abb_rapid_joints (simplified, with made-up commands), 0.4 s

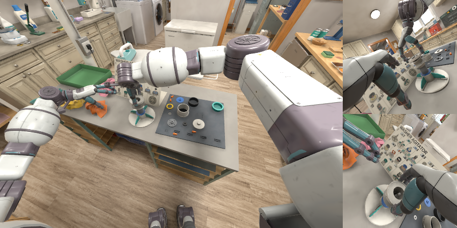R joints 102 14 -102 96 52 -75 91, 692 155 184, -8 1 -100, 100 0 -8, 84, tips 23 6 153, 34 112 154, 9 111 154. L joints 40 46 -14 79 117 -69 -75, 717 345 175, 22 -55 -80, -31 74 -60, 119, tips 21 14 152, 30 -130 154, 6 -130 154. Torso joints 532. Base. Head -6 52. Camera 148 -8 701, 61 -7 -79, -11 -99 0
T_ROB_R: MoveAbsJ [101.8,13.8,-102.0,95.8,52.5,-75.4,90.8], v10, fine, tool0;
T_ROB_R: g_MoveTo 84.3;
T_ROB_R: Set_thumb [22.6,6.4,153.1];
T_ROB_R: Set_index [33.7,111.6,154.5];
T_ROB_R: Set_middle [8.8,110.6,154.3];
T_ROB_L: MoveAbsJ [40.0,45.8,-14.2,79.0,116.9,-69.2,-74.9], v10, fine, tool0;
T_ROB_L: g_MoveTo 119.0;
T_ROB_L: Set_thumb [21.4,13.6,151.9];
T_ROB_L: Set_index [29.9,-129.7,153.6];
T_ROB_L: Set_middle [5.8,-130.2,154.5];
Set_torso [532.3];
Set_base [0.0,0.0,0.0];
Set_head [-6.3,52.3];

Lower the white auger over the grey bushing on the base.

T_ROB_R: MoveAbsJ [101.6,13.9,-102.3,97.2,50.8,-76.0,92.3], v20, fine, tool0;
T_ROB_R: g_MoveTo 69.9;
T_ROB_R: Set_thumb [24.3,31.5,151.4];
T_ROB_R: Set_index [32.6,98.2,154.6];
T_ROB_R: Set_middle [8.8,98.5,153.2];
T_ROB_L: MoveAbsJ [39.9,45.8,-14.1,79.1,117.0,-69.2,-74.9], v10, fine, tool0;
T_ROB_L: Set_thumb [21.4,13.5,151.9];
T_ROB_L: Set_index [29.9,-129.6,153.6];
T_ROB_L: Set_middle [5.8,-130.1,154.5];
Set_base [-0.1,0.2,0.0];
